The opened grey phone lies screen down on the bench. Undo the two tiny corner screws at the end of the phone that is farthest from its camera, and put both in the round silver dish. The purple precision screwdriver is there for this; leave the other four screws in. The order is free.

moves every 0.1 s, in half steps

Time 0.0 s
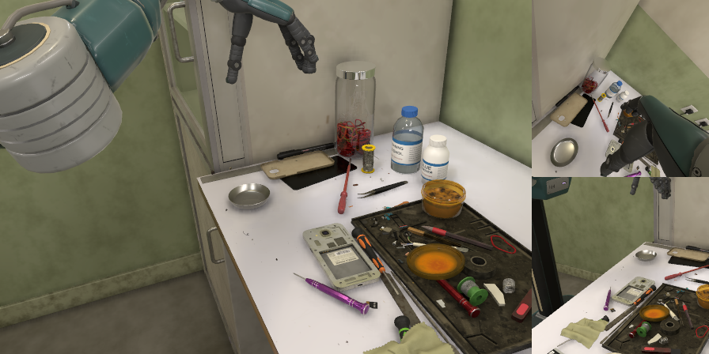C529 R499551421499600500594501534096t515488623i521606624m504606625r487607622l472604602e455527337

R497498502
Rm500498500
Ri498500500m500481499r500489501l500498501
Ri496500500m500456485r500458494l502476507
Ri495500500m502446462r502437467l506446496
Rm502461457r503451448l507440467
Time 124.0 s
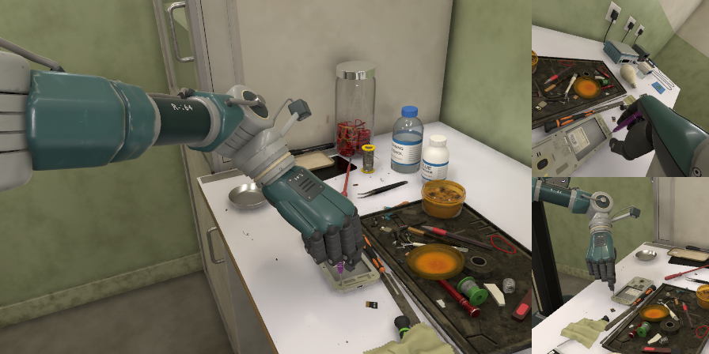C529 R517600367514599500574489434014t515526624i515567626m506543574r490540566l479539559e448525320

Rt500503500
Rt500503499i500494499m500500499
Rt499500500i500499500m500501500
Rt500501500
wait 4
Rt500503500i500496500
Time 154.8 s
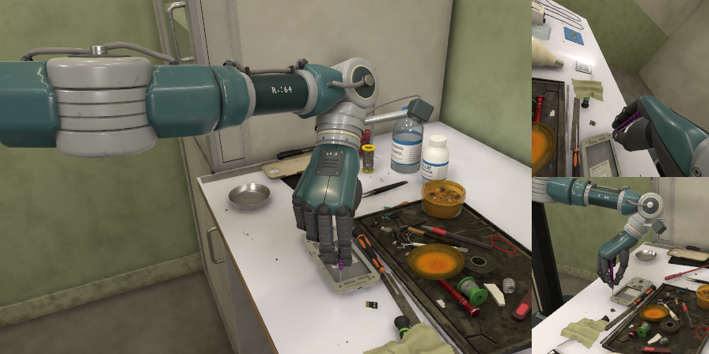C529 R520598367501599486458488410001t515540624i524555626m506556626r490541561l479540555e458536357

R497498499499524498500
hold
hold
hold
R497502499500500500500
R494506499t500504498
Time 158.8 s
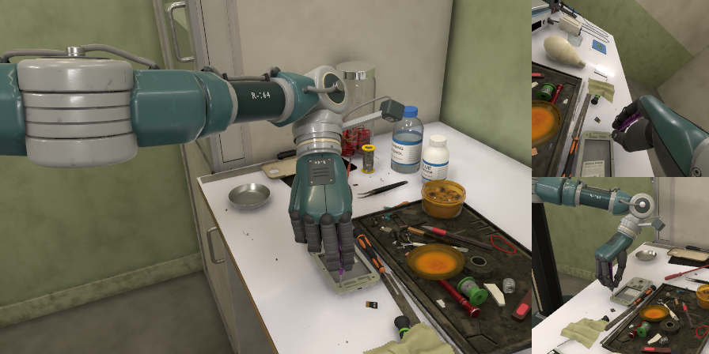C529 R519600366507599487493488401000t517540624i524555626m506554625r490541561l479540555e457535347

R493526500498458501500e492492460
R493526500500460500500e491492459
R493526500501464502500
R494524499501478502500
R494524499499490503500
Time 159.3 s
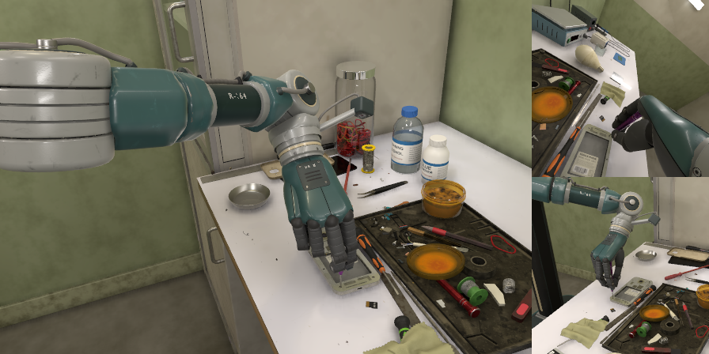C529 R518600367511599489519487403000t517540624i524555626m506554624r490541561l479540555e456531339

R496526500
hold
hold
hold
R494524499502494503500t498508498i499495498m500499499l500500499
R494524499502486503500i499494498m500498499r499501498l500500498
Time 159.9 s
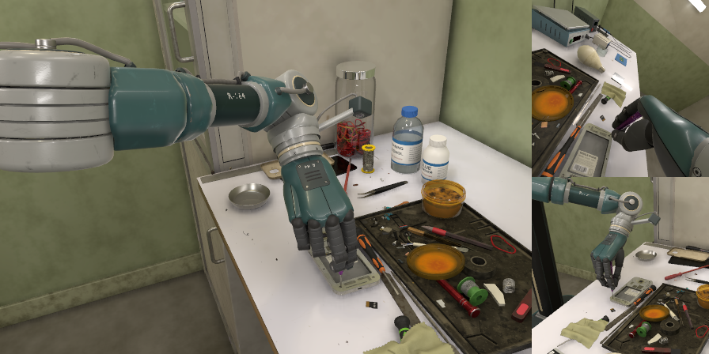C529 R518600367511599490521487403000t517541624i524555626m506554624r490541560l478541555e455531338

R494526499499474503500t498508497r499500497
R492526498499464503500r500501497l500501498
R492526498499456503500l500501498
R492526495499452503500
R492526495499452503500r500501499l500500499
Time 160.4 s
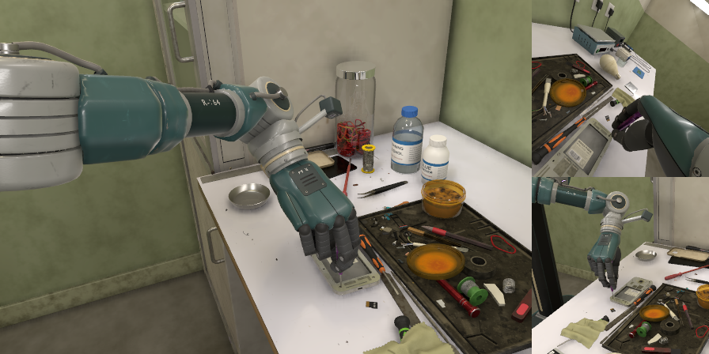C529 R518600367514599493552487416000t518541624i524555626m506552624r490542557l478542552e452529329

R492526495499456503500
R493526497499470503500
hold
hold
hold
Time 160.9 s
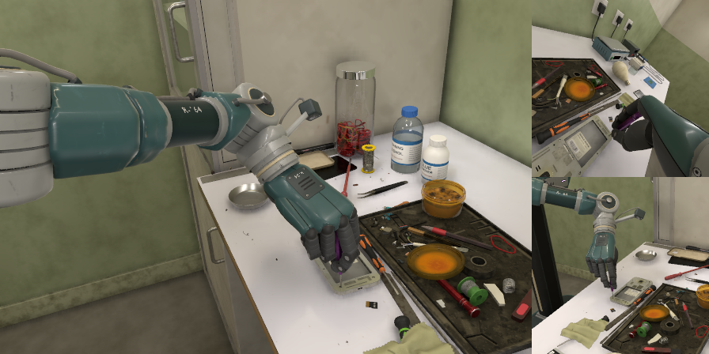C529 R518600367515599496565487426000t519541624i524555626m506552624r490543556l478541551e450529323

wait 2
R496520498
R496514498t497505498i499496498m500501500l501500500e500494504
R497508499t497505499i499496499r500500501l501500501e500496500
R497504499t497504499i499497499e499500498
R497502499r500499502l500499502
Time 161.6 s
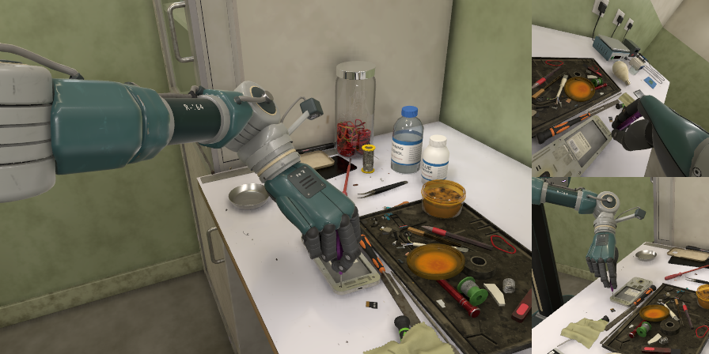C529 R518600367514599496566487426000t518541624i524555626m506553624r490543557l478541552e450528323

Rm500501501
Rt497503499r500499502
Rl501500501
Rl501500501
R497502499t498503499r500500501
R497496499l500500501
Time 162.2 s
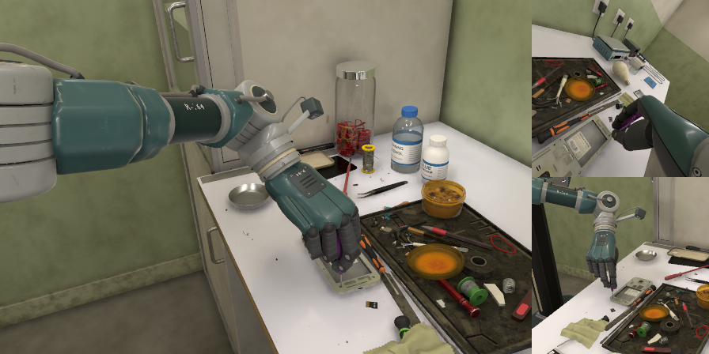C529 R518600367514599496566488426000t517541624i524555626m506553625r490541560l479540554e450527323

R497492499
R497488499
R497488502r500500501
R497492502
hold
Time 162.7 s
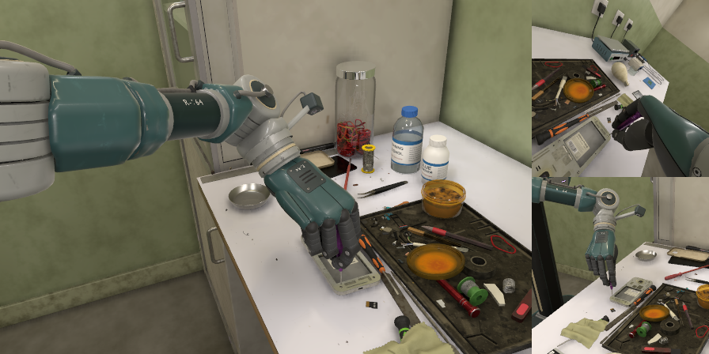C529 R518598367514599496566487426000t516541624i524555626m506554625r490541561l478540555e449527322

hold
R497504502
R496508500
R496508500
R497504502
R497504502
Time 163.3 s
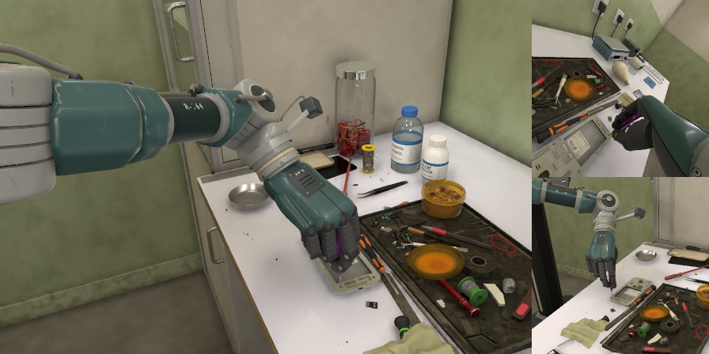C529 R517599367514599496566487426000t516541624i524555626m506554625r490541561l478540555e449527322

R497504502
hold
hold
hold
Rt500503499
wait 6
R498500501
R498496501
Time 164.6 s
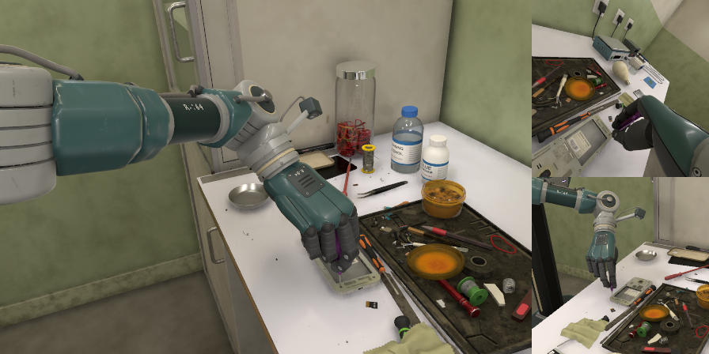C529 R517600367514599496566487426000t517541624i524555626m506554625r490541561l478540555e449528323

hold
hold
R498498501
R498500501
R498502501
R498504501
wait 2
R497506499t501503499m500498499
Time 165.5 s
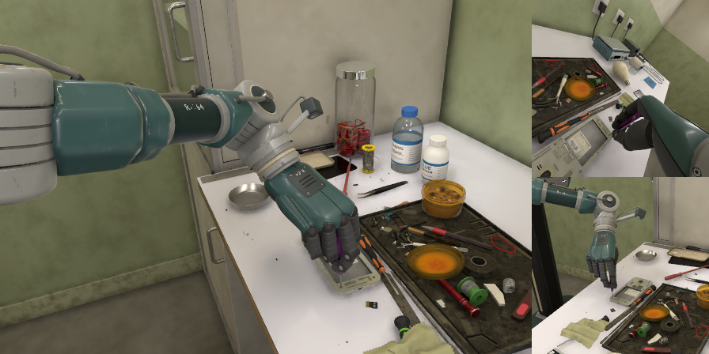C529 R518600367514599496566487426000t517541624i524555626m506554625r490541561l478540555e449528323

R496510500t501505498i499496498r499500499
R494514499m500497498r499500498l500500499
R494518499t499505498m501499499l500500498
R493518497501488502500r500501498
R493518497499476503500
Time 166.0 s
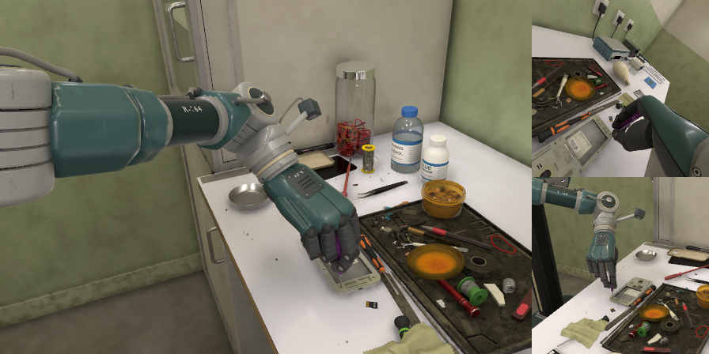C529 R517600367515599496567487427000t517542624i524555625m506554624r490542559l478540554e449528322

R493518497499462503500
R493518497499454503500
R492518495499448503500
R494518494498446501500
R494518494498448501500
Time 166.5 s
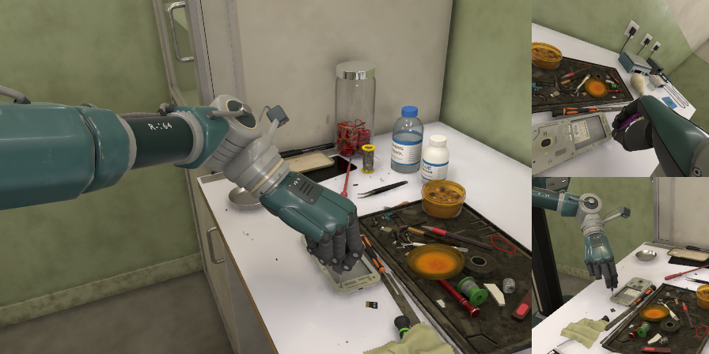C529 R517600366515599501590486458000t518542624i524556625m506552624r490542559l478540553e442528311

R494518494499454503500e470492464
R493518497499472503500
R494518499499488503500
R494518499
hold
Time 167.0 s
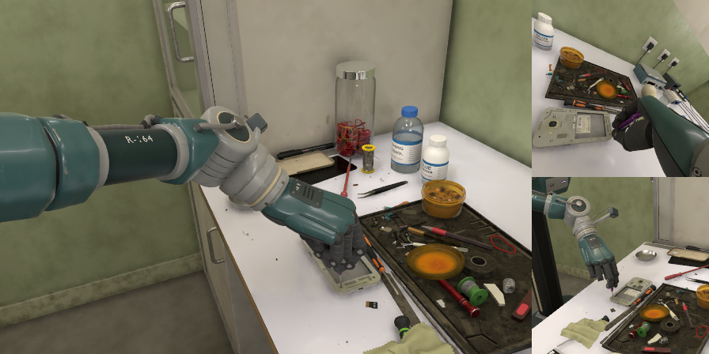C529 R517600366515599505597486478000t518542624i524556626m506552623r490542559l478540553e439527306

hold
hold
hold
Ri499495499
Rt498499500i499499500m500505501r500499502l501500502
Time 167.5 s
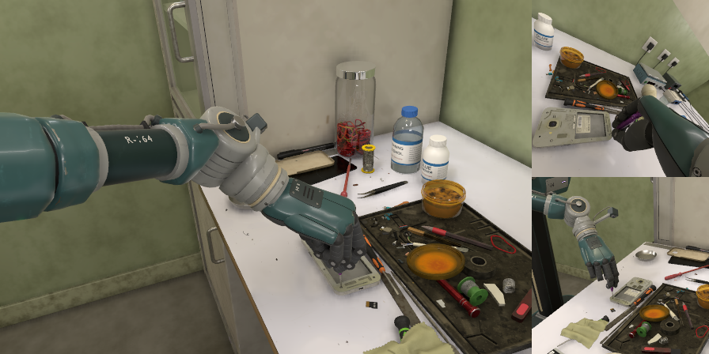C529 R517600366515599505597486478000t518542624i524556626m506552624r490542559l478540553e439527306

Rt497490501i500506500m500511502r500500502l500500503
Rt497486501i501509500m500512502r500498504l500499503
Ri500509499m500511501r500498504l500500502
Rt500494500r500499504l500500502
Ri499502500m500502500
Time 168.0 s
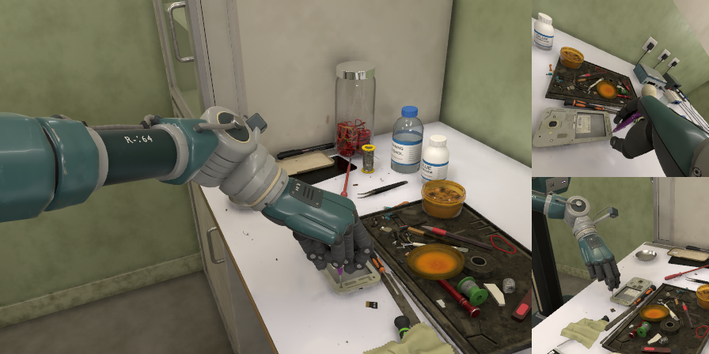C529 R517600366515599505597486478023t515528625i524566625m506566625r490540564l478540557e439527306

Rr500500502l501500502
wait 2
Rl500499501
Rt500494501i500508501m500495497
Rt499481502i497521502m499482482
Rt500470500i495528500m499480467
Rt501469498i493528497m500485459
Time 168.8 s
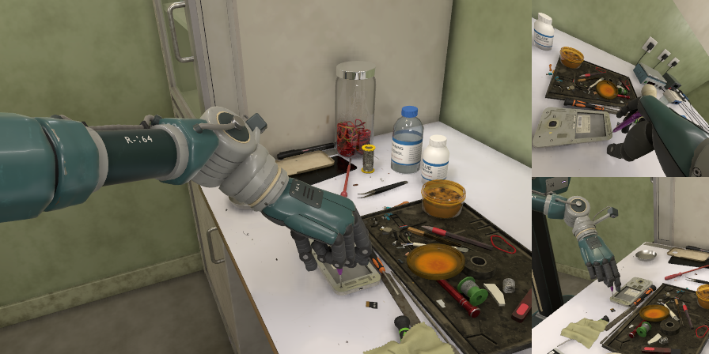C529 R517600366515599505597486478044t514509626i521587628m505549605r490540566l478539560e439527306

Rt501478497i494518496m501495473
Rm501498488
Rm500500494
hold
Rt500503501i500496500
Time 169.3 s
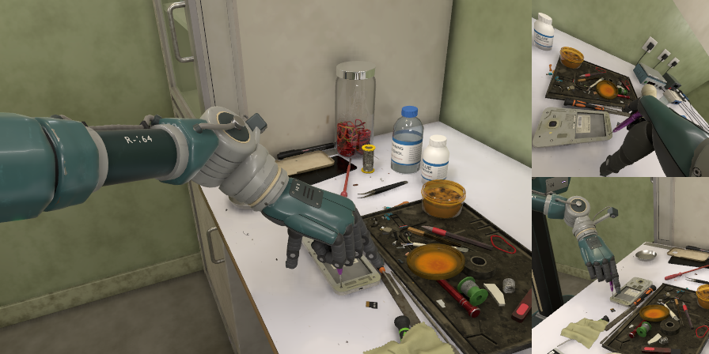C529 R517600366515599505597486478070t516488623i515602625m506543575r490540566l478539560e439527306

Rt500509501i500491500
Rt500514501i500490500
Rt499513500i500493499
Rt499512500i500492499
Rt500513500i500489500
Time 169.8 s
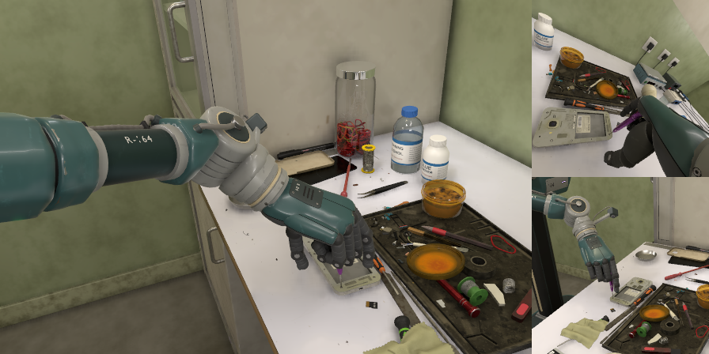C529 R517600366515599505597486478048t515503624i515589626m506543575r490540566l478539560e439527306

Rt500513500i500488500
Rt500511500i500488500
Rt500509500i500488500
Rt500509500i500488500
Rt500509500i500495500
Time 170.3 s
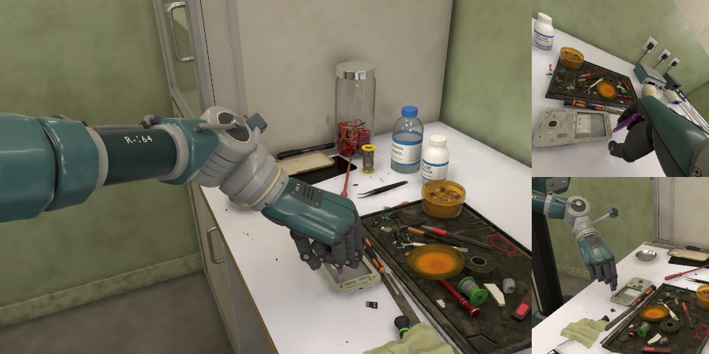C529 R517600366515599505597486478019t515522624i515568626m506543575r490540566l478539560e439527306

Rt500502500
Rt500505499i500492498m500500499r500500499l501500499
Rt500502500i500497500m501500500r500501500l501500500
Rt500504499i500497499
Rt501510497i501492497m500500498r500500498l500500498
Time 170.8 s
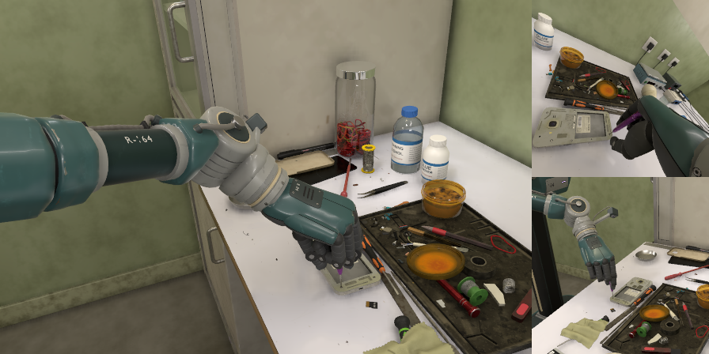C529 R517600366515599505597486478010t515528624i516563625m507543574r490540566l479539560e439527306

Rt501517495i502484495m500500497r500500497
Rm500500497r500500497l501500497
Rt501506498i502488496m500500497r500500497l501501497
Rt499488504i499505501m500500502r500500502l500500502
Rt499486504r500500502l500500502
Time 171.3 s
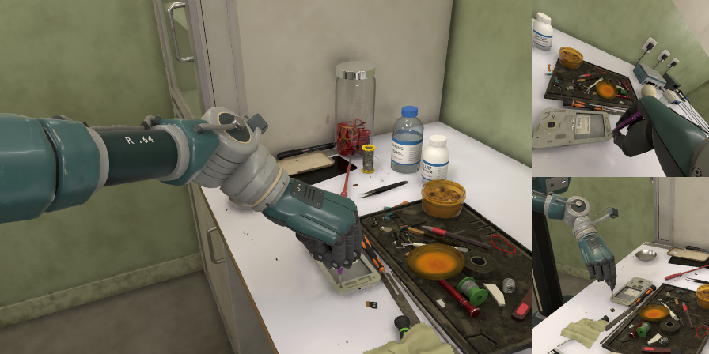C529 R517600366515599505597486478000t516538622i516561624m507543571r490540563l479540556e439527306

Ri499505502r500500503
Rt500497501i500502501m499500502r500500502l500500502
Rt500502500i500499500
hold
hold
R496518500
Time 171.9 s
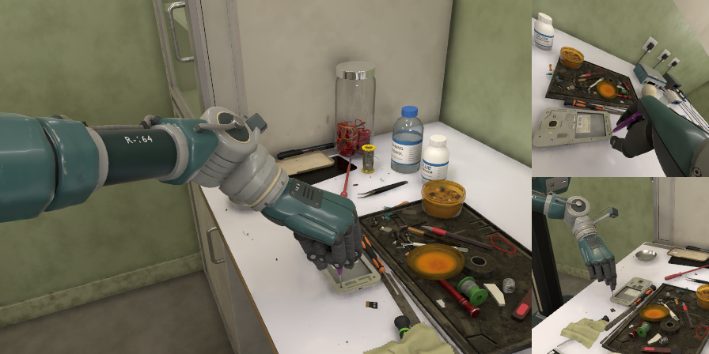C529 R516600366515599505597486478009t515530625i515564626m506543574r490540566l479539560e439527306

hold
hold
hold
Rt500506500i501494500
hold
Rt500506500i500499500
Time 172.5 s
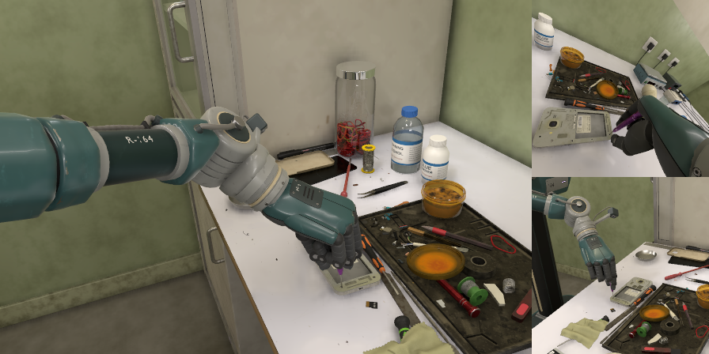C529 R517600366515599505597486478004t515534625i516562626m506543574r490540566l479539560e439527306

Rt500506500i500500499
Rt500505500
Rt500506499
Rt500502499i500496499
Rt501507497i501490497m500500498r500500498l500500498
Rt501513495i502483495m501500497r500500497
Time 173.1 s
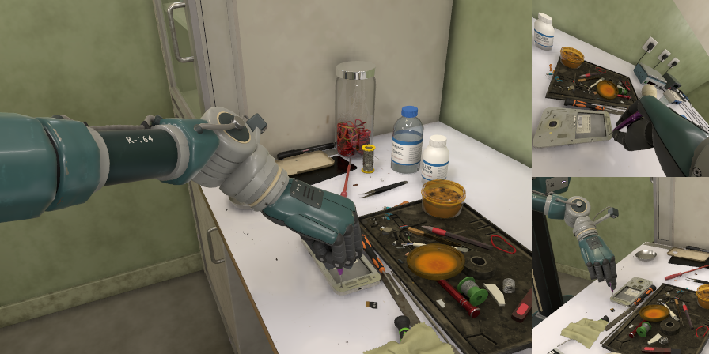C529 R517600366515599505597486478000t515541624i515562625m506543574r490540566l479539559e439527306

Rt502516493i503481493m501500497r500500497l501500497
Rm500500497r500500497
Rm500500497r500500497l501501497
Ri503482493m500500497r500500497
Rm500500497r500500497l500500498
Rm500500497r500500497l500500498
hold
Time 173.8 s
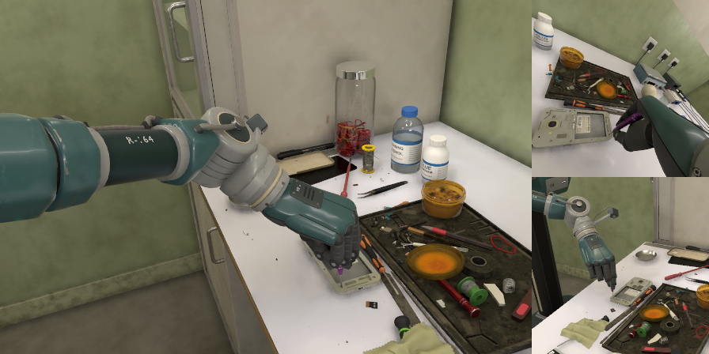C529 R517600366515599504597486478000t515542623i515561625m507544567r490540559l479540553e439527306

Rm500500497r500501498l500501498
Rt501512496i502486496
Rt501504499i501495499m500500501r500500501l500500501
Rt500499500i500501500
Rt500499500
Rt500498499i500501499
Rt500498500i500502500
Rt500493500i500505500m500500501r500500501l500499501
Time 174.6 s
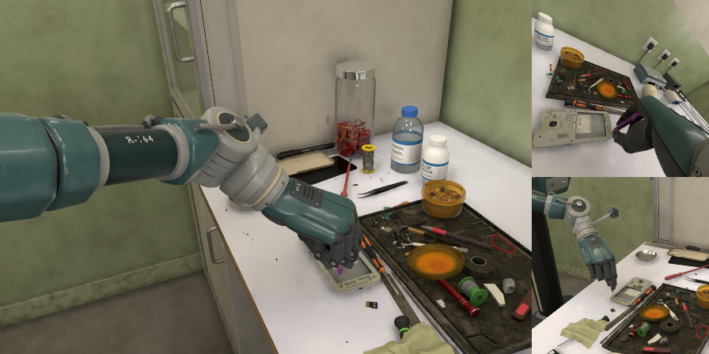C529 R517600366515599505597486478000t515539623i515564625m507544567r491540559l478540553e439527306

Rt500491501m500500502r500500502l501499502
Rt500492501i499502500l500499504
Ri499498500m500500502r500500502
Ri500497500m500500502r500500502l500500503
R497514502t500499500
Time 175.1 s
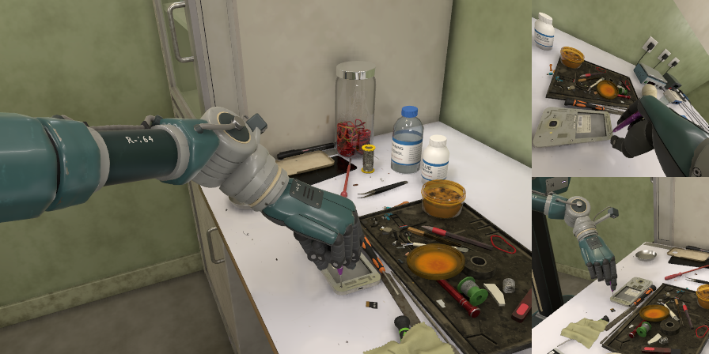C529 R517600366515599505597486478010t515530624i515566626m507544570r491540562l478539558e439527306

R498512504t500499500m499500502r499500502l501500502
Rm499500502r499500502
Rm500500502r500500502l500500501
Rm500500502r500500502
Rm500500502
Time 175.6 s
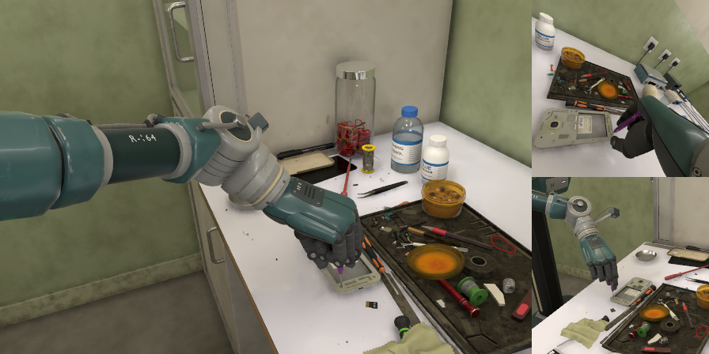C529 R517600367515599505597487478010t515529624i515565626m506543573r490540566l478539560e439527307

Rm500500502
Rt500505500i500495500
hold
Rt500505500i500494500
Rt500505500i500499500
Rt500505500i500500499
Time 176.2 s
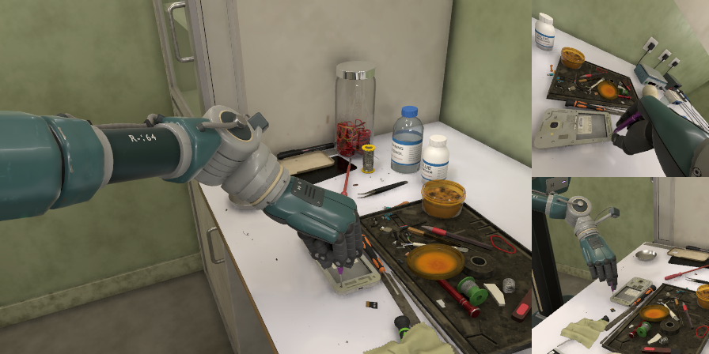C529 R517600367515599505597487478002t515535625i515562626m506543574r490540566l478539560e439527307

Rt500505500
Rt500505500
Rt500505500
Rt501504498i501494499m500500499
Rt501509496i502488497m500500497r500501498l501500498
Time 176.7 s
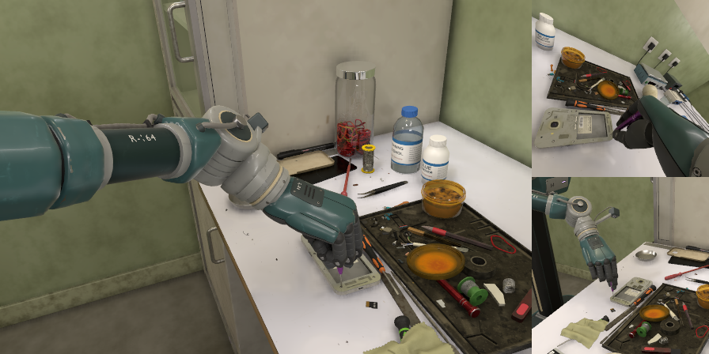C529 R517600367515599505597487478000t515541625i515562625m506543574r490540566l478539560e439527307

Rt502515493i503482494r500500497
Rt502516493i503482493m500500497r500500497l501500497
Ri503482493m500500497r500500497
Rm500500497r500500497l501500497
Rm500500497r500500497
Rm500500497r500500497l500500498
Rm500500497r500501497l500500498
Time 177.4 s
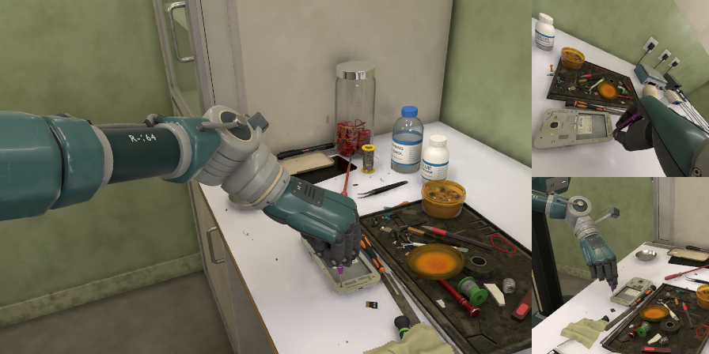C529 R517600367515599505597486478000t516542624i516560625m507544567r490540559l479539554e439527307

hold
Rm500500497r500501498l500501498
hold
R494508499
R496504500m500501499r499501499l500501499
R497498499
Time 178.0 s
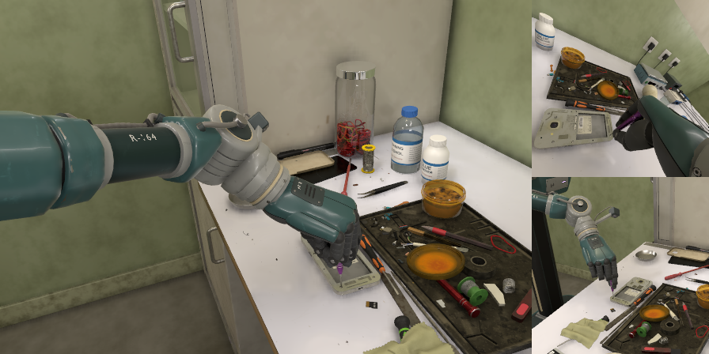C529 R517600367514599504597487478000t516542624i516560625m507544563r490542556l478541551e439527307

R497494499
R497490499
R496484500t501511496i502488496r500501499l500501499
Rt500506498i501493498m500500499
Rr500501500
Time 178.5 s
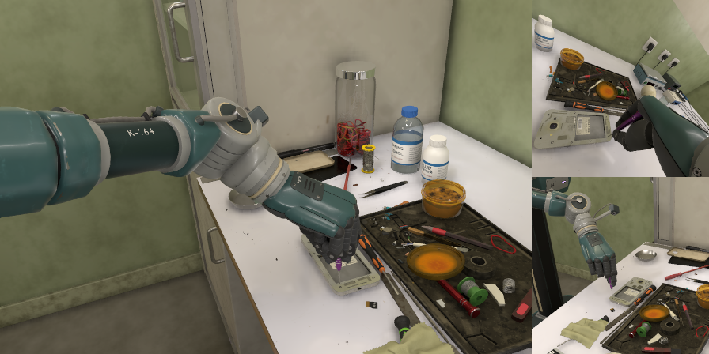C529 R517598366514599504597487478000t515541624i516560625m507545563r490543555l478542550e439526306

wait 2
R498498501
hold
R498498501502504499500
R498500501502520499500
R501502502502542499500
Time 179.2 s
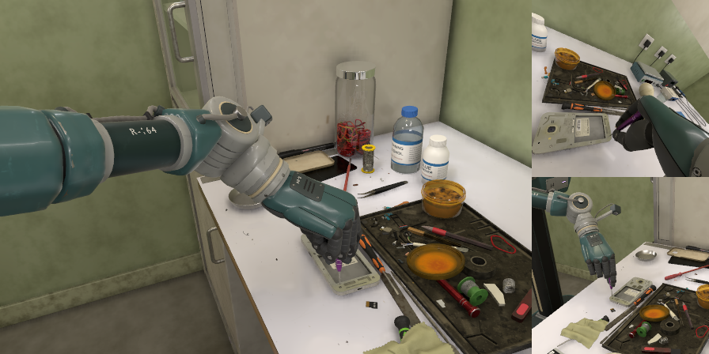C529 R517598366514599504594487470000t515541624i516560625m507545562r490543556l478542550e439526307

R502500503502570499500e545496564
R503500505502592499500t501508497i501491497m500500501l501500501
R504496507500604500500t501510497i501489497
R501496506501608502500t502512496i502488496
R503498505501608502500t502514495i502486495e548520614
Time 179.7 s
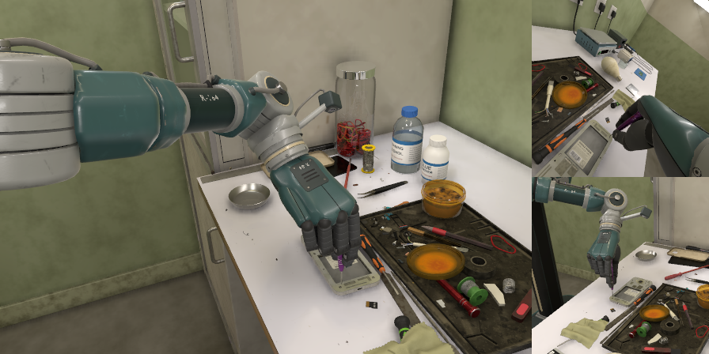C529 R519598367513599493542488410000t515541624i516559625m507545563r490543556l478542551e452528327

R502498503498606501500t502516494i502485494
R504498502498604501500t502517493i502483493
R501500502500598500500
R502498499500584500500i503484494
R501498497500564500500
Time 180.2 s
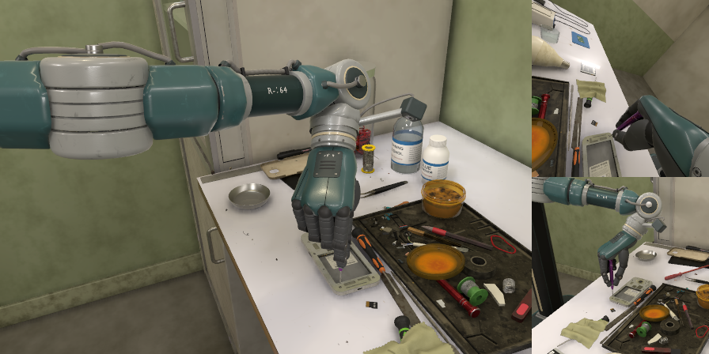C529 R520598367503599485463487408000t515541624i516559625m507545563r490543556l478542551e458535354

R499498498500538500500
R496498498500516500500
Rt502515494i502485494
Rt502511496i501489496
hold
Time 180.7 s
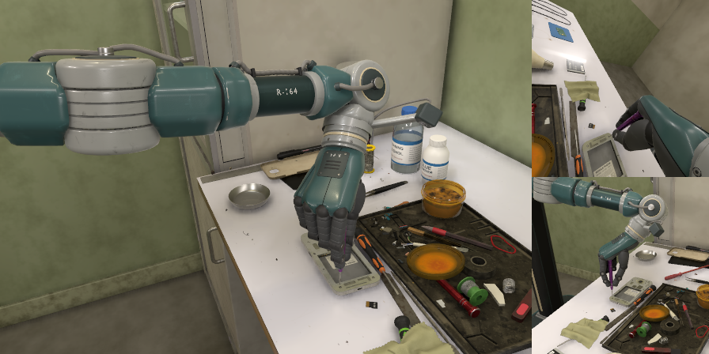C529 R520598366501599485452487413000t516541624i516559625m507545563r490543556l478542551e458538361

hold
hold
R497500502
R496504500
R496506500
R496504500
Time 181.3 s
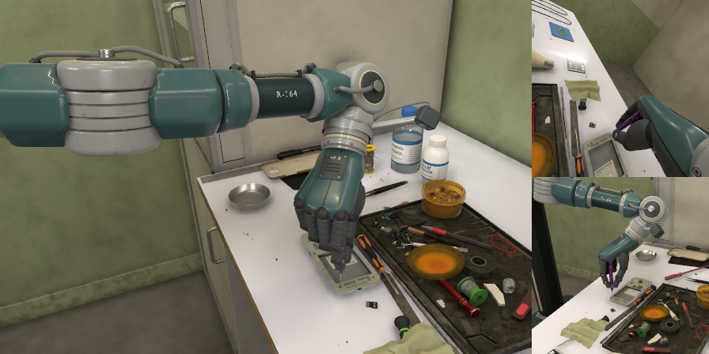C529 R520599366501599485452487413000t516541624i516559625m507545563r490543556l478542551e458538361

R496504500
R496504500
hold
Rt501514495i502487495
Rt502515494i503485494
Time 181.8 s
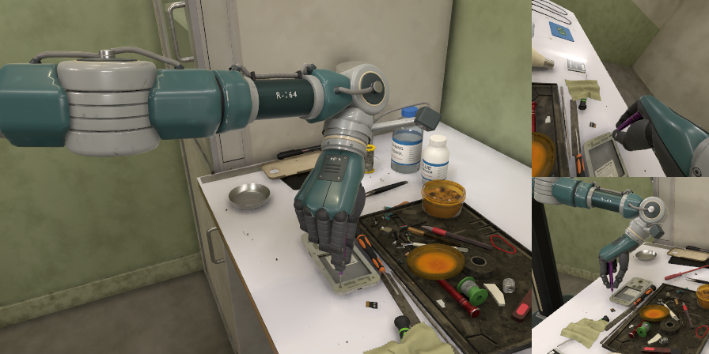C529 R520600366501599485452487413000t516541624i516559625m507545563r490543556l478542551e458538361

Rt502517493i503483493
hold
hold
hold
R496502500500490500500
R496504500500480500500e501492476
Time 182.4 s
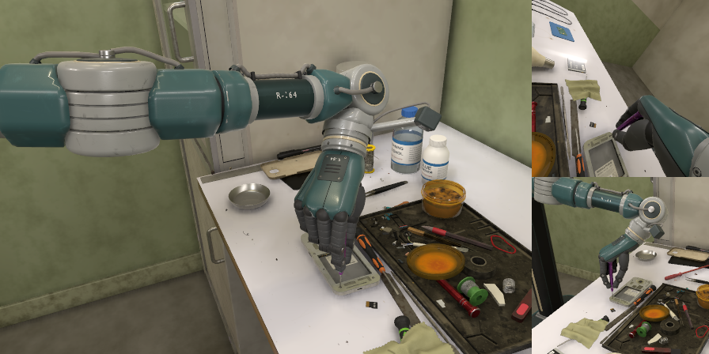C529 R520600366501599485453487413000t516541624i516559625m507545563r490543556l478542551e458538361

R494504499500476500500
R496502500500476500500
R496504500500484500500
hold
hold
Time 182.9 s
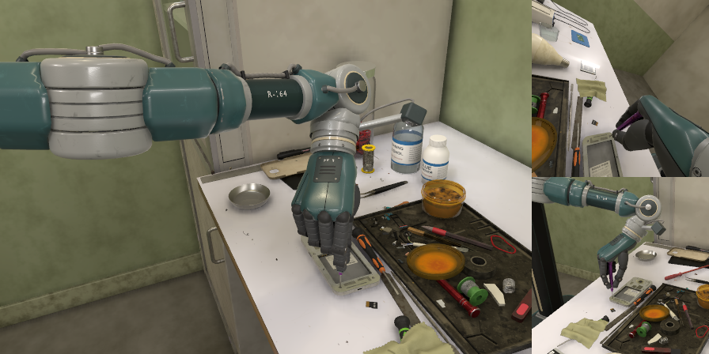C529 R520600366504599485468488406000t516541624i516559625m507545563r490543556l478542551e458536354

hold
R497502499500490500500
R494502499500480500500
R494502499500474500500
R496502500500476500500
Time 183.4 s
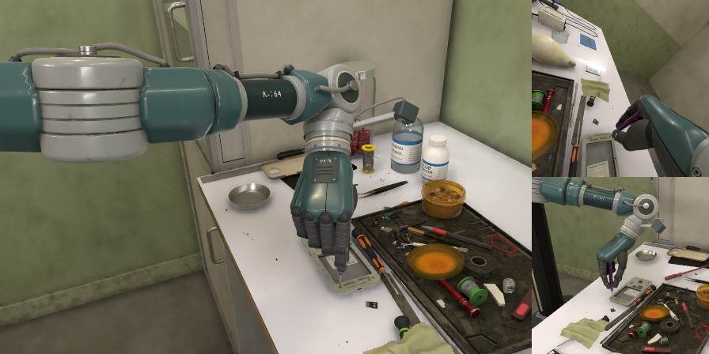C529 R519600366506599486478488403000t516541624i516559625m507545563r490543556l478542551e458535350

R496504500500484500500
hold
hold
hold
hold
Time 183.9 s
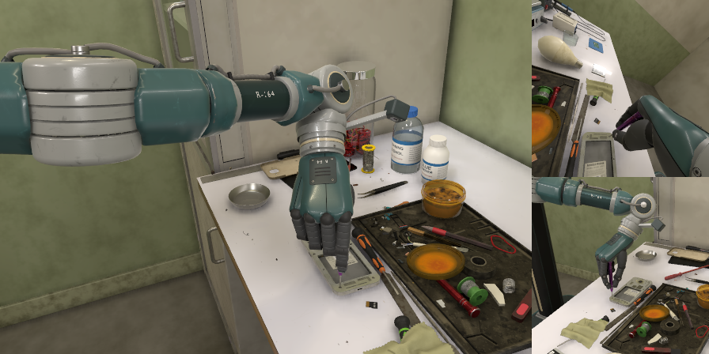C529 R519600366507599487485488402000t516541624i516559625m507545563r490543556l478542551e457534348

R496504500500488500500
R496504500500474500500e498492478
R496504500500458500500
R496504500500446500500
R493504500500440500500
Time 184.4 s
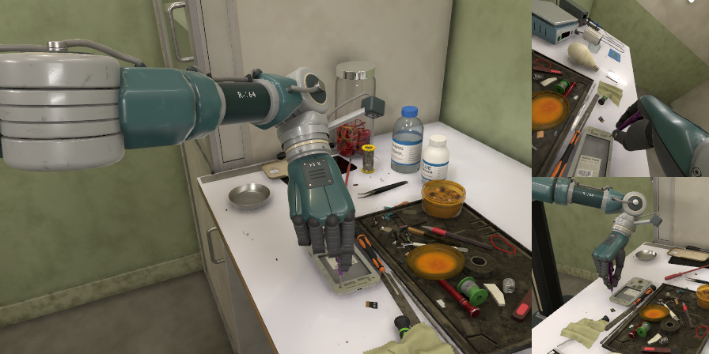C529 R519600366510599489515488402000t516541624i516559625m507545563r490543556l478542551e456531340

R493504500498438501500
R493504500497440499500
R493504500500440500500e478484443
R493504497500438500500
R494504499500440500500
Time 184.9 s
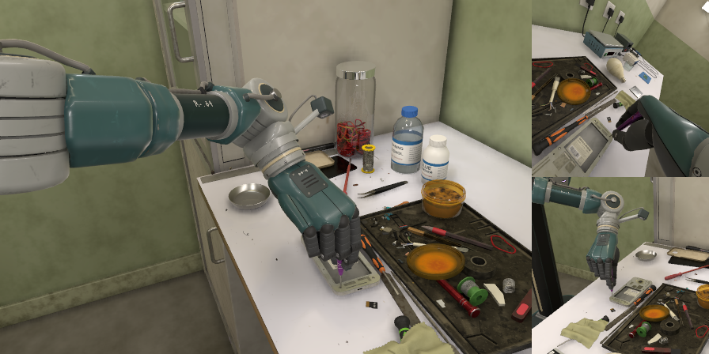C529 R518600366514599496562487423000t516541624i516559625m507545563r490543556l478542551e451527325

R494504499500450500500
R494504499500462500500
R496504500500478500500e488494481
R496504500
hold
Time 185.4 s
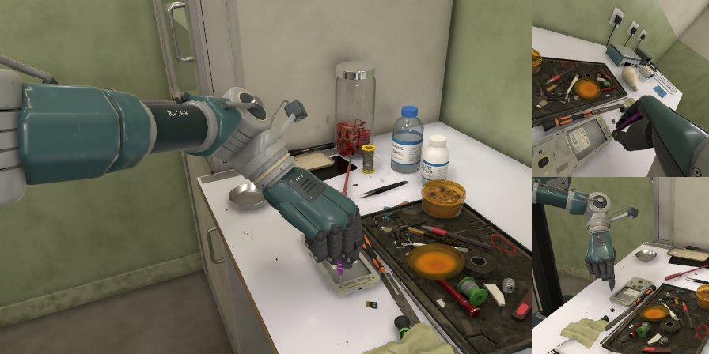C529 R518600366515599499578487438000t516541624i516559625m507545563r490543556l478542551e447526318

Rt500517493
hold
hold
hold
hold
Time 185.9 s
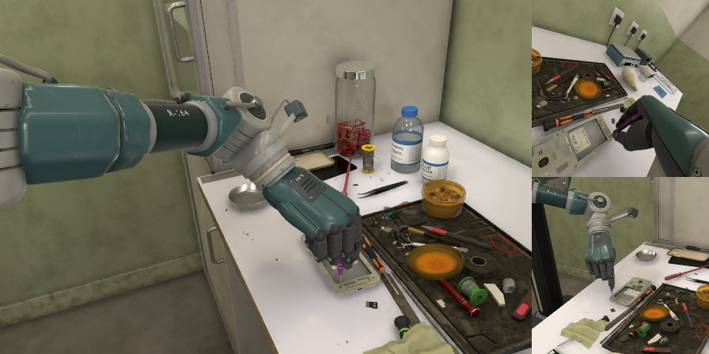C529 R518600366515599499578488438000t515541624i516559625m507545563r490543556l478542551e447526318

hold
hold
hold
R497504499500490500500
R494504499498476501500
